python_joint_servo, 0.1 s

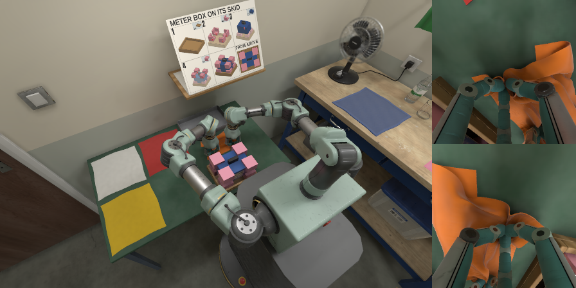R joints 81 19 -93 84 113 -101 -67, 531 -69 12, -1 0 -100, -96 28 1, 0, tips 0 -4 144, 5 5 141, -5 5 143. L joints 92 17 -111 84 -110 83 39, 534 70 14, -1 0 -100, 100 -6 -1, 2, tips 0 11 144, 6 -4 143, -8 -4 143. Torso joints 322. Base. Camera -51 368 993, 51 -29 -81, -50 -87 0
right.servo_j([1.410, 0.332, -1.623, 1.471, 1.975, -1.755, -1.164])
right.gripper.move(0.000)
right.move_thumb(0.000, -0.004, 0.144)
right.move_index(0.005, 0.005, 0.141)
right.move_middle(-0.005, 0.005, 0.143)
left.servo_j([1.599, 0.298, -1.936, 1.465, -1.916, 1.448, 0.674])
left.gripper.move(0.002)
left.move_thumb(0.000, 0.011, 0.144)
left.move_index(0.006, -0.004, 0.143)
left.move_middle(-0.008, -0.004, 0.143)
torso.move(0.322)
base.move(0.000, 0.000, 0.000)

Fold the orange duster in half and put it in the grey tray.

right.servo_j([1.407, 0.331, -1.625, 1.468, 1.979, -1.755, -1.167])
right.gripper.move(0.019)
right.move_thumb(0.000, 0.016, 0.130)
right.move_index(-0.014, -0.008, 0.125)
right.move_middle(0.017, -0.010, 0.124)
left.servo_j([1.595, 0.300, -1.938, 1.466, -1.914, 1.449, 0.673])
left.gripper.move(0.017)
left.move_thumb(0.000, -0.010, 0.132)
left.move_index(-0.018, 0.010, 0.123)
left.move_middle(0.017, 0.010, 0.123)
